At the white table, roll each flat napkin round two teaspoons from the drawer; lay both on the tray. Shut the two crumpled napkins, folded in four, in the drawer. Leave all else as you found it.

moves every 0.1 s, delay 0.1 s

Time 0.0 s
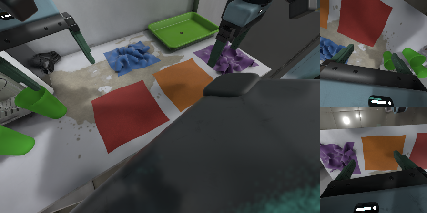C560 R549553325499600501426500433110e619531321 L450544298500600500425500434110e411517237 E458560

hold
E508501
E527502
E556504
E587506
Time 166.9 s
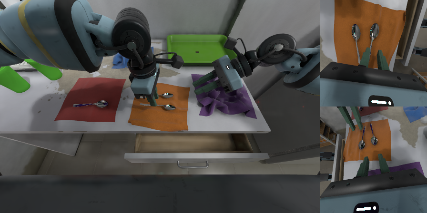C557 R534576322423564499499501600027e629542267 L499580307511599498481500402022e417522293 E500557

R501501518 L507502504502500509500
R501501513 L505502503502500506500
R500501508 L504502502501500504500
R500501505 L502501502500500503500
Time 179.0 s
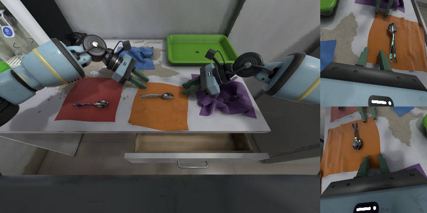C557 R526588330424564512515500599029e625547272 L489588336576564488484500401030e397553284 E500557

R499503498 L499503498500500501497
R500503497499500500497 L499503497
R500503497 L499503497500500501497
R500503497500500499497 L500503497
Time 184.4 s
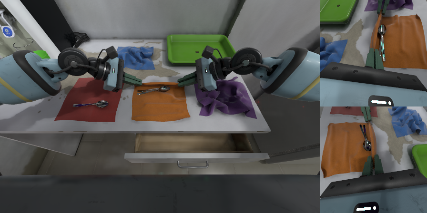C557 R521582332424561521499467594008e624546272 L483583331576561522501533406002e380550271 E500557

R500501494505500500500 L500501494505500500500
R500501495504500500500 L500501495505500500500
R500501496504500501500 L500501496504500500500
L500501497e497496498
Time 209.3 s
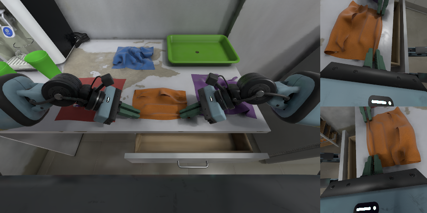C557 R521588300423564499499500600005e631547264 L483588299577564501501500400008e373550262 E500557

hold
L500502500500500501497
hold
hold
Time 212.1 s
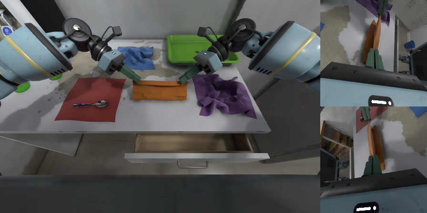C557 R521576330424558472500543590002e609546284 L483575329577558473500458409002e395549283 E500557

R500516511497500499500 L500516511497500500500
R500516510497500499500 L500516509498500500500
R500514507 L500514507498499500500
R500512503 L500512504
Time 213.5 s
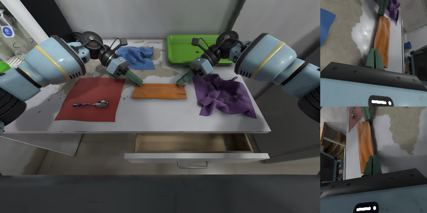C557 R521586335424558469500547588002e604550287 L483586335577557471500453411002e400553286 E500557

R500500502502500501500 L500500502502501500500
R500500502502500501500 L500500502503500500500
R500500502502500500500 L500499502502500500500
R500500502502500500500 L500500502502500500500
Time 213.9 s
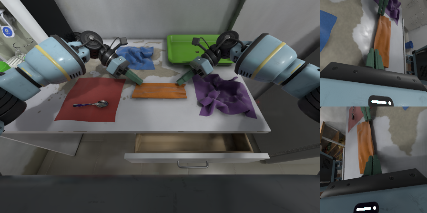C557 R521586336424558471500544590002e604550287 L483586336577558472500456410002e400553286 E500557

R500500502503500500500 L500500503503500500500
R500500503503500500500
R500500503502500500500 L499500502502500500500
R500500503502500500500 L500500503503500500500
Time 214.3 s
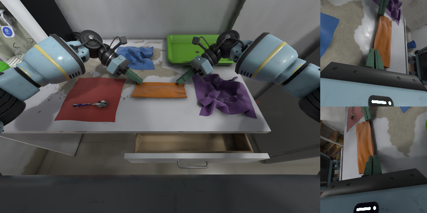C557 R521586337424559473500541591002e604550287 L483586337577559474500459409002e400553286 E500557

R500500502503500500500 L500500503503500500500
R500500502503500500500 L500500502502500500500
R500500502502500501500 L500500502502500500500
R500500502502500501500 L500500502502500500500
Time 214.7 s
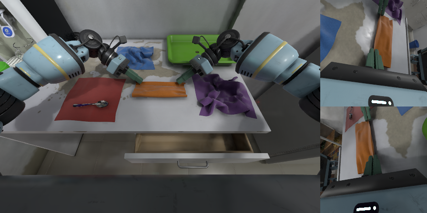C557 R521586338424560476499537593002e604550287 L483586338577560476500463407002e400553286 E500557

R500500502502501500500 L500500502502500500500
R500500502 L500500502502500500500
R500500501501500500500
hold
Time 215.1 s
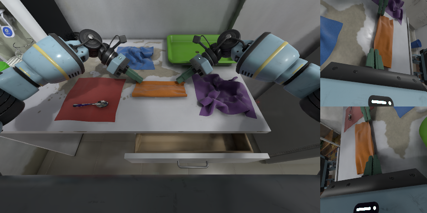C557 R521586339423560478500535594002e604550286 L483586339577560478500466406002e400553285 E500557

hold
hold
hold
R500500500500500500514 L499500500500500500514
R500500500500500500512 L499500500501500500512
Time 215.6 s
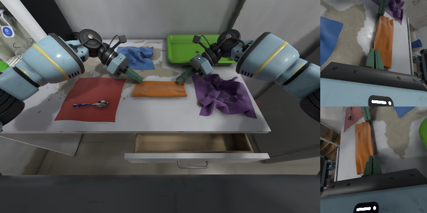C557 R521586339423560478500535594006e604550286 L483586339577560478500466406002e400553285 E500557

L500500500
hold
hold
hold
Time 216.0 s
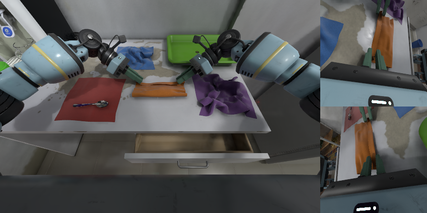C557 R521586339423560478500535594014e604550286 L483586339577560479500467406014e400553285 E500557

hold
R500500500501500500500
R500500501502500500500 L500500500501500501500
R500500501502500500500 L500500500502500501500
R500500500503500500500 L500500501503500500500
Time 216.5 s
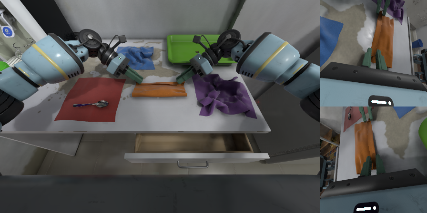C557 R521586339423560479500533594014e605550286 L483586339576561479500467405014e399552285 E500557

R500500500504500500500 L500500501504500500500
R500500501504500500500 L499500501504499500500
R500501501504499500500 L499500501505499500500
R500501501505499500500 L500501501505500500500
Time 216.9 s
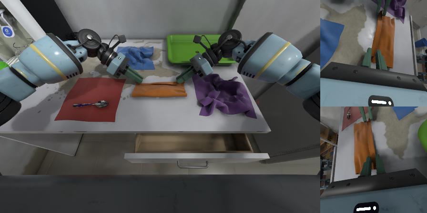C557 R521586340423562482499527596014e606550286 L483586339576562483501473404014e397552284 E500557

R500500502505500500500 L500501502505500500500
R501500502505500500500 L500501502505500500500
R500501502505500500500 L500501502505500500500
R500502503505500500500 L500501503505500500500
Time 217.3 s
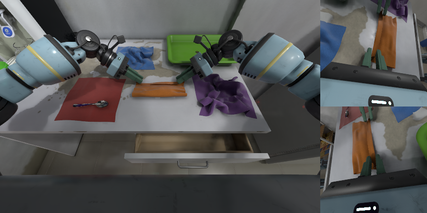C557 R521586340423563487499520598014e608550285 L483586340576563488501481402014e396553283 E500557

R500501503505500500500 L500500503505500500500
R500501503505500500500 L500500503505500500500
R500501503505500500500 L500501504505500500500
R500501505505500500500 L500501505505500500500
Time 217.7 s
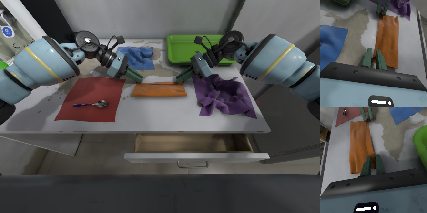C557 R521587342423564491499512599014e608551284 L483586342576564493501488401014e395553283 E500557

R500501508505500500500 L500501508505500500500
R500500510505500500512 L499500509504500500512
R501497509504500500500 L499497508504500501500e502494503
R502493506503500499500 L498494507504500501500
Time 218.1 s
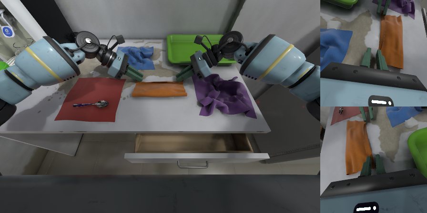C557 R521587345423564496499505600022e608550284 L482587345576565498501495400026e396552283 E500557

R502490504503500498500 L497491504503500502500
R503490502502500498500 L497490502
R503491501502500499500 L498490501501500501500
R502492501501500499500 L498492501501500501500
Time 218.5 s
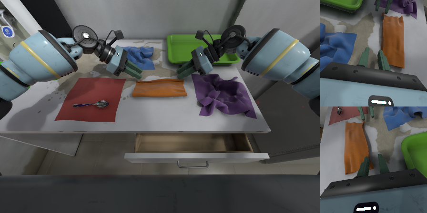C557 R522583347425566499499501600026e608548285 L482583347575566500501499400026e395549284 E500557

R502495501 L498494501501500501500
R501497501500500499500
L500499500
L500499500
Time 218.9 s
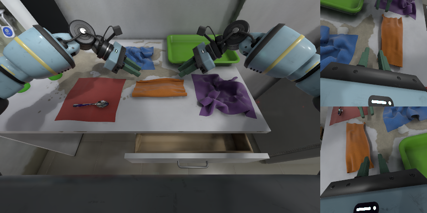C557 R523581347426567499499500600026e608547285 L481581347574567501501500400026e395548284 E500557

hold
hold
R499498498501500499538e502494500 L498498498
R498496495501501497500 L495495495500500501500
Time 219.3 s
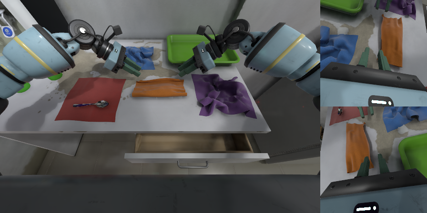C557 R523581347426567499499500600027e609546285 L481580347574567501501500400026e395548283 E500557

R497494491500501494500 L491490492
R496492488500500492500 L489487489
R494488485500500490500 L486484485500501501500
R493488482500500488500 L483482483500501502500
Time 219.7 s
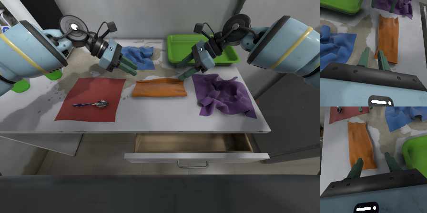C557 R521577343433574500500499600064e609539285 L477576343573568501501500400026e389545280 E500557

R491491481500500486500 L480482480
R490496480500500485500 L479484477499500501500
R489500480500500485500 L478488474
R490502481500500486500 L478491473
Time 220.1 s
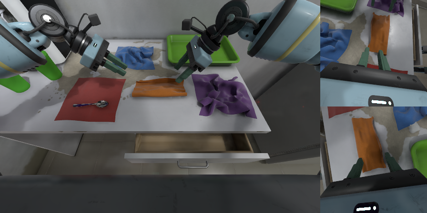C557 R517574334450587501500499600064e605530288 L468568333572570501501500400026e379542272 E500557

R490502481500500486500 L478493472e477493474
R490502481500500485500 L479494471
R489502480500500485500 L478493471500500501500
R489502481499500485500 L478494472
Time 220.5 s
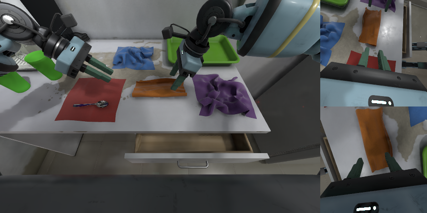C557 R512576326471596501500499600064e596523291 L458566321571570501501500400026e369540259 E500557

R491501482500500486500e475482506 L479493473
R492501483500500487500 L481494474
R493501485500500489500 L484495478
R493501488500500491500 L487496483
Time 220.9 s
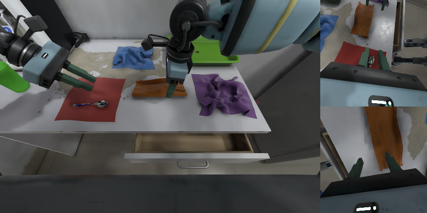C557 R508576318491600501500499600064e585516293 L449562309571570501501501400026e363538247 E500557

R495501492500499494500 L490497488499501501500
R497500495500500496500 L494498492
L497499496
R500500499
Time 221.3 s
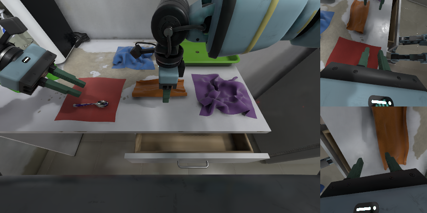C557 R506576314500600501500499600064e581514294 L445561304570571500500500400026e361537243 E500557

hold
hold
B501500500
B509500500
B523500500
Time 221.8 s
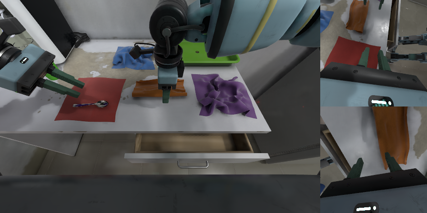C557 R507576314500600501500499600064e581515295 L445561304570571500500500400026e361537244 E500557

B533500500
B531500500
B517500500
hold
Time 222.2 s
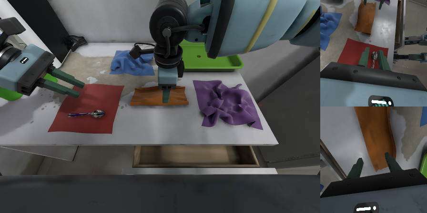C557 R507576314500600500500500600064e581514293 L445561303570571500500499400026e361537242 E500557

hold
hold
hold
hold
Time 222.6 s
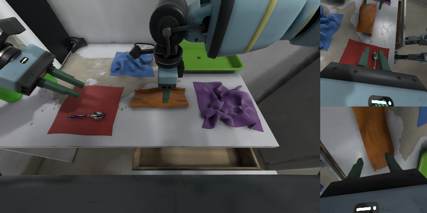C557 R507576314499600501500499600064e581515294 L445561304570571500500500400026e361537243 E500557

hold
R500508499
R500516499
R500519499499499500500
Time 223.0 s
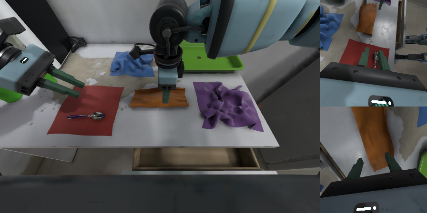C557 R507579314500600501500499600064e581516294 L445561304570571500500500400026e361537243 E500557

R500517499
R500511499
hold
hold
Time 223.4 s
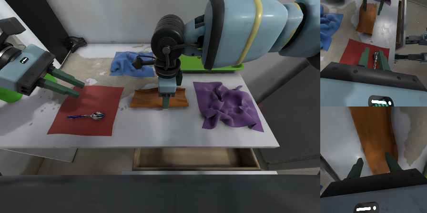C557 R507584314499600500499500600064e581519295 L445561304570571500500500400026e361537243 E500557

hold
R500501500
R500502500500500499500
R500503500
R500504500
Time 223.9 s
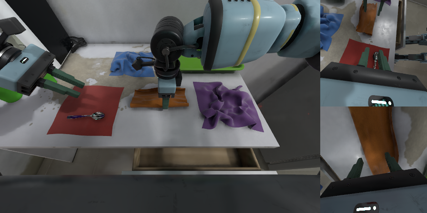C557 R507585314500600500499500600064e580519295 L445561304570571500500500400026e361537243 E500557

R500505500
R500506500
R500506500
R500505500
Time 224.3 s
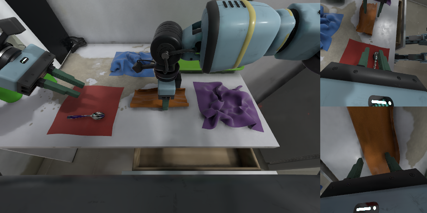C557 R507588314500600500500500600064e580521295 L445561304570571500500500400026e361537243 E500557

R500504500
R500504500
hold
R500501500
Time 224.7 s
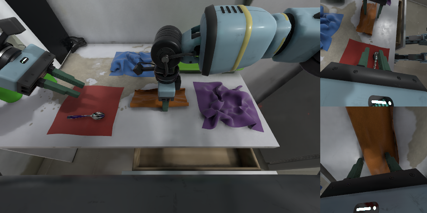C557 R507589314500600500499500600064e580522295 L445561304570571500500500400026e361537243 E500557

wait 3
R500501500
hold
R500501500
R500501500
R500502500
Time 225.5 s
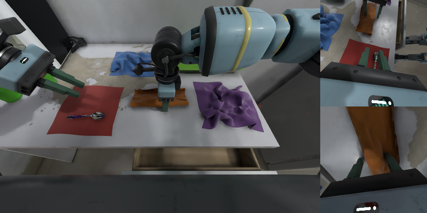C557 R507590314500600500500500600064e580522295 L445561304570571500500500400026e361537243 E500557

hold
R500500500
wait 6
R500499500
hold
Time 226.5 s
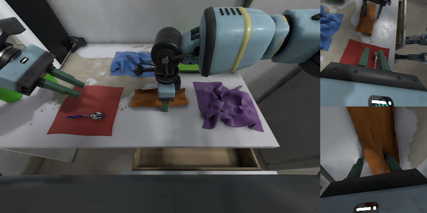C557 R507590314500600500500500600064e580522295 L445561304570571500500500400026e361537243 E500557

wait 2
R500500500500500500497
hold
R500500500500500500497
R500500500500500500497
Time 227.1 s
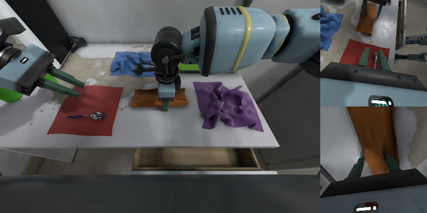C557 R507590314500600500499500600060e580522295 L445561304570571500500500400026e361537243 E500557

R500500500500500500497
R500500500500500500497
R500500500500500500497
R500500500500500500497
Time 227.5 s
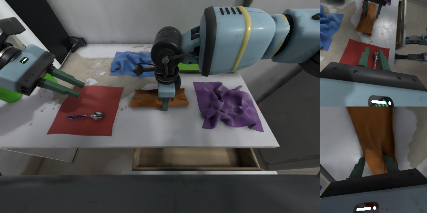C557 R507590314500600500499500600054e580522295 L445561304570571500500500400026e361537243 E500557

R500500500500500500497
R500500500500500500497
R500500500500500500497
R500500500500500500497
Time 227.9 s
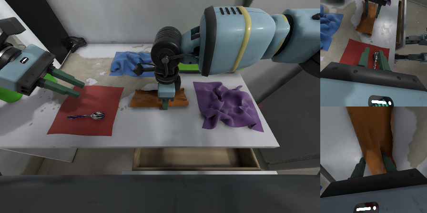C557 R507590314500600500500500600048e580522295 L445561304570571500500500400026e361537243 E500557

hold
hold
R500500500500500500497
hold
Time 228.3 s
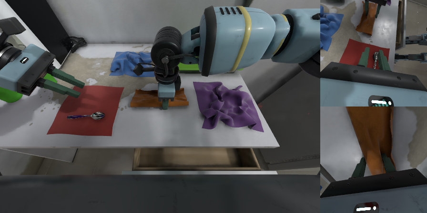C557 R507590314500600500500500600043e580522295 L445561304570571500500500400026e361537243 E500557

R500500500500500500497
hold
R500500500500500500497
hold
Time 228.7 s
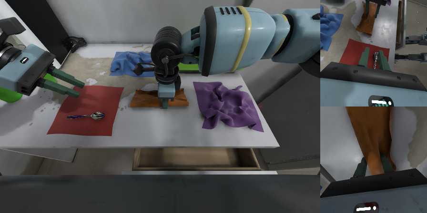C557 R507590314500600500500500600037e580522295 L445561304570571500500500400026e361537243 E500557

R500500500500500500497
hold
R500500500500500500497
hold
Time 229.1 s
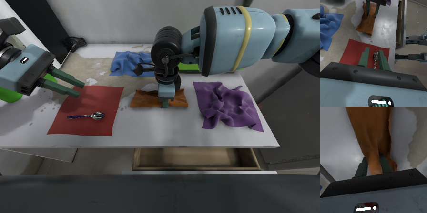C557 R507590314500600500500500600031e580522295 L445561304570571500500500400026e361537243 E500557

R500500500500500500497
hold
hold
hold
